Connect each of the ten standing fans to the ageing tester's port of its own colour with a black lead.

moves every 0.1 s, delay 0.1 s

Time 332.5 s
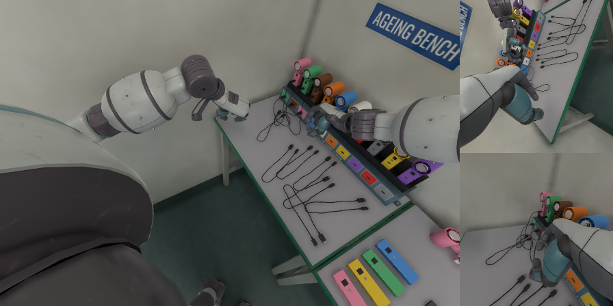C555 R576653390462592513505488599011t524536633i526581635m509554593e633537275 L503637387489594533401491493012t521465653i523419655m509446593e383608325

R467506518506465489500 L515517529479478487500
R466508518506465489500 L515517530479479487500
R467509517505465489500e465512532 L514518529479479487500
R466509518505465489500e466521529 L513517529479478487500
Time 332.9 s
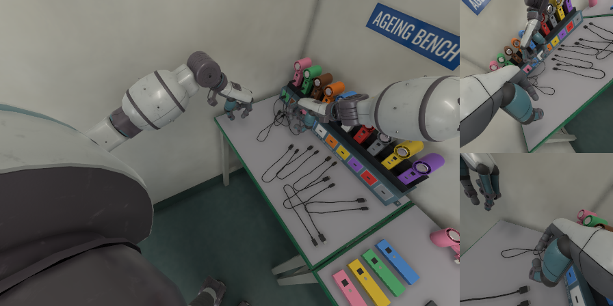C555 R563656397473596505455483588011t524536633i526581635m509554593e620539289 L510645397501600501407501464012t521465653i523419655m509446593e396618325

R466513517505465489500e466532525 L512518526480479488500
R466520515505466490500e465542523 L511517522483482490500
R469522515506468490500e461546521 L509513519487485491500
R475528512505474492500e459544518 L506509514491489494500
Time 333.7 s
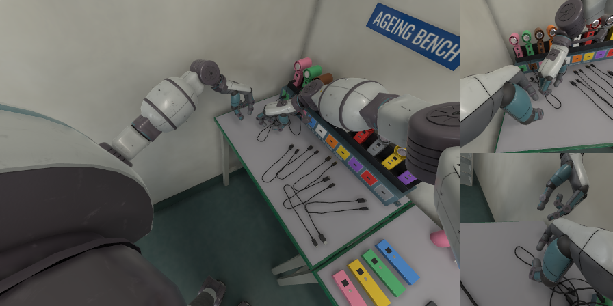C556 R545673406491600503408491538012t524536633i526581635m509554593e595567302 L516653408524594474424501436012t521465653i523419655m509446593e409626324

Re498505499
hold
hold
hold
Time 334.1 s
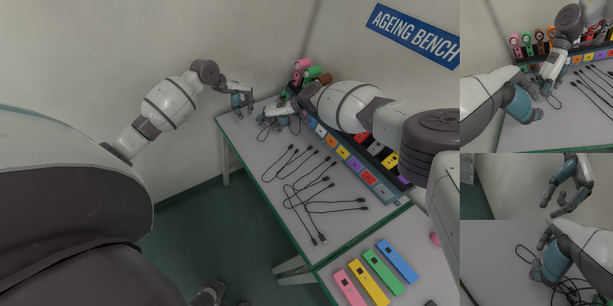C555 R545674406492600503408491537012t524536633i526581635m509554593e593570302 L516653408524594475423502436012t521465653i523419655m509446593e409626325

hold
R501516499e495517497
R502530497500500499500e490532495
R500534496e488534494
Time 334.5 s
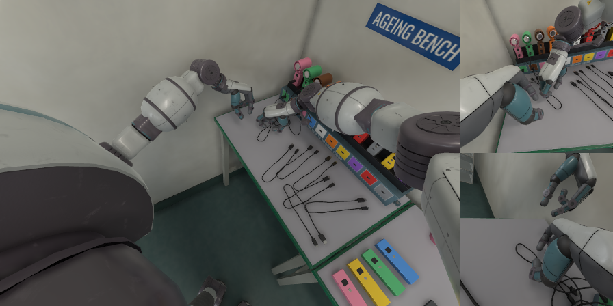C555 R545681406492600503407491537012t524536633i526581635m509554593e591576301 L516653408524594475423502436012t521465653i523419655m509446593e409626325

R501520500e491520497
R501510501e492511498
R500509499e493511498
R499506499
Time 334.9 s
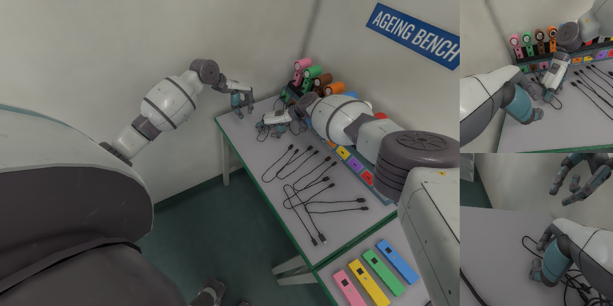C555 R546686406492600503407492537011t524536632i526581635m509554593e588583300 L516653408524594475423502436012t521465653i523419655m509446593e409626325

hold
R499504500t501500501i500498500
Rt500504501i500495500 L500500501
hold
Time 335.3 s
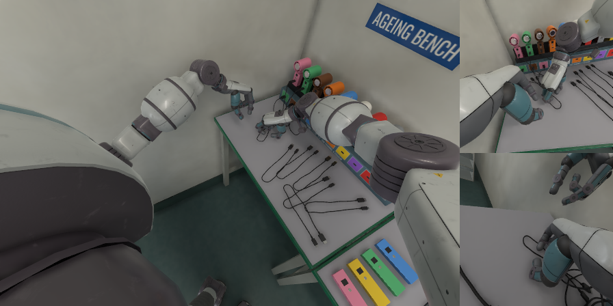C555 R546686406493600503408492537009t524537632i526579635m509554593e587583300 L516653408524594475423502436012t521465653i523419655m509446593e409626325

Ri500495500
Ri500495500
hold
Rt501502501i501496500
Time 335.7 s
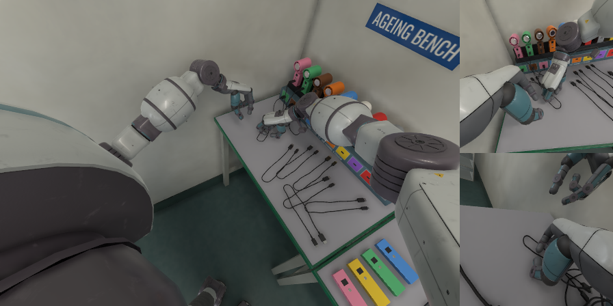C555 R546686406493600503408492537004t524540632i527573635m509554593e588583300 L516653408524594475423502436012t521465653i523419655m509446593e409626325

Rt501503501i501496500
Ri500496500
Rt500503501i500496500
Rt500503501i500496501
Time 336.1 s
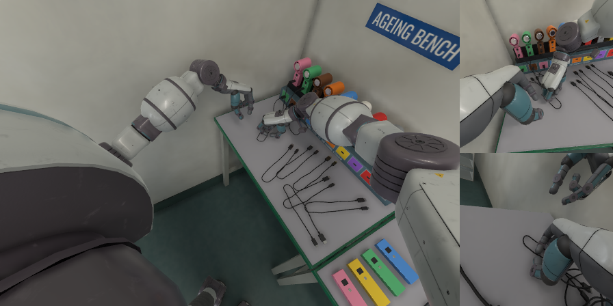C555 R546686406493600503408492537000t524542632i527569635m509554593e588583300 L516653408524594475423502436012t521465653i523419655m509446593e409626325

Rt500504501i500496501
Rt500504501i500496500
Rt500504501i500496500
Rt500504500i500496499
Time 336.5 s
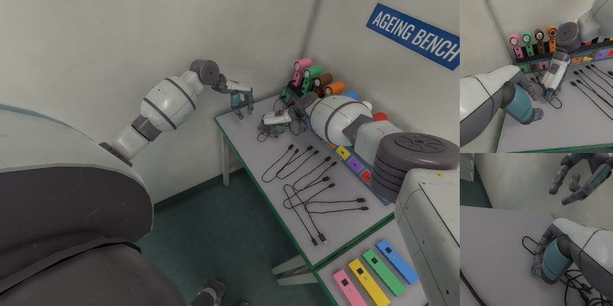C555 R546686406493600503408492537000t524546633i528564635m509554593e588583300 L516653408524594475423502436012t521465653i523419655m509446593e409626325

Rt500504500
Rt500504500
Rt500501500i500499500
Rt501504498i501495498m500500498
Rt502508496i502492495m500499496
Rt502509496i502491495
Rm500500496
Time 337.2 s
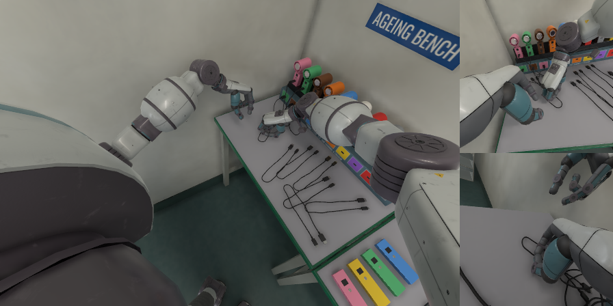C555 R546686406493600503408492537000t524547633i529563635m509554590e588583300 L516653408524594475423502436012t521465653i523419655m509446593e409626325

Rt501509496m500500496
Rm500500496
Ri500491495m500500496
Rm500500496
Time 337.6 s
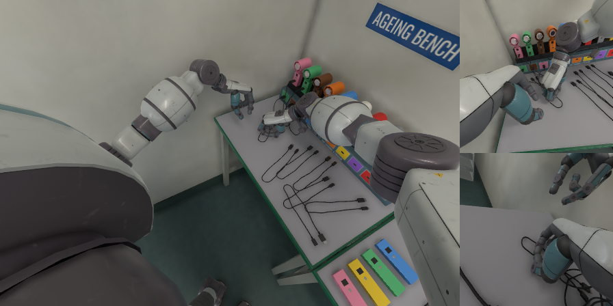C555 R546686406493600503407492537000t525547633i530563635m509554585e587583300 L516653408524594475423502436012t521465653i523419655m509446593e409626325

R499500498m500500496
R499496499
R499489500t502510495m500501498e510497496
R499484500i502491494
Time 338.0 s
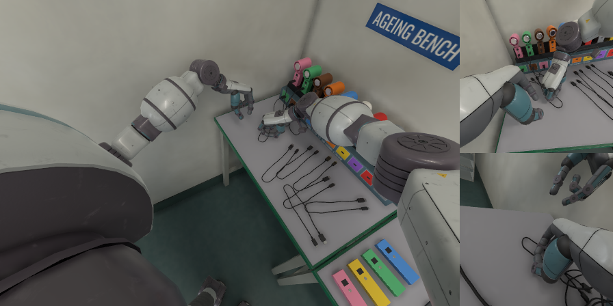C556 R545685405493600503407492537000t524547633i528563635m509554580e590582299 L516653408524594475423502436012t521465653i523419655m509446593e408626324

R494488494m500502498
R487495488500501501500
R480499481499502501500
R476498475499503502500
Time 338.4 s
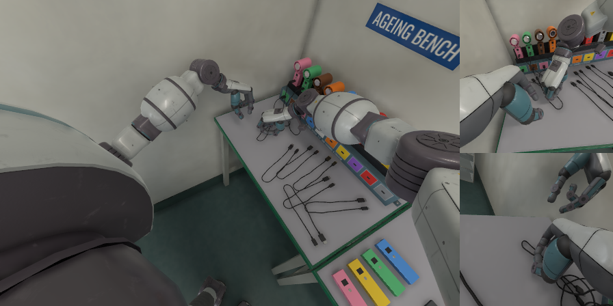C555 R542681402492600504408492538000t524547633i528563635m509556578e597579297 L516653408524594475423502436012t521465653i523419655m509446593e409626325

R471494468500505503500
R470495461500508504500
R471494457500511506500
R474493456500515508500
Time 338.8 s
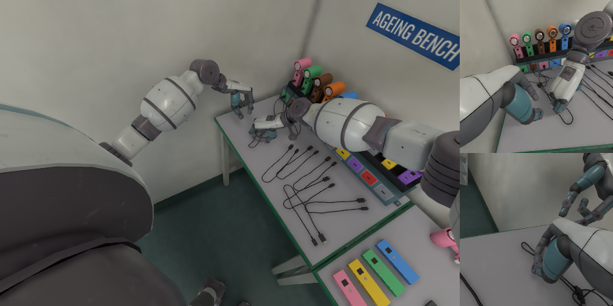C556 R532679391490599504411489544000t524547633i528563635m509556578e606573293 L516653408524594475423502436012t521465653i523419655m509446593e409626324

R478492455499519510500
R481490454499523511500
R485486453499527513500
R489480455499530514500e514464494
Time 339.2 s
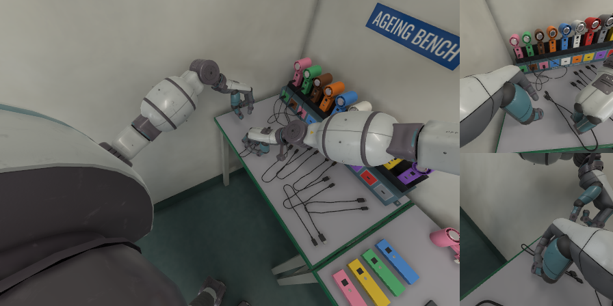C555 R521675370478597508431478569000t524547633i528563635m509556578e617553290 L516652408524594475423502436012t521465653i523419655m509446593e408626325

R494472461499531515500e522483483
R498466468499531514500e529499474
R502456478500529513500e531506469
R504453485499527512500e529511468
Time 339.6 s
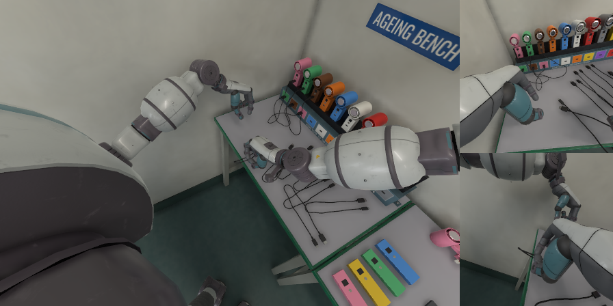C555 R519662356465591520472469591000t524547633i528563635m509556578e628549281 L516652408524594475423502436012t521465653i523419655m509446593e409626324

R508451493499527512500e524507472
R512452498500527512500e518503478
R519455501500529513500e515503480
R525458504500530514500e514506481 L501501499
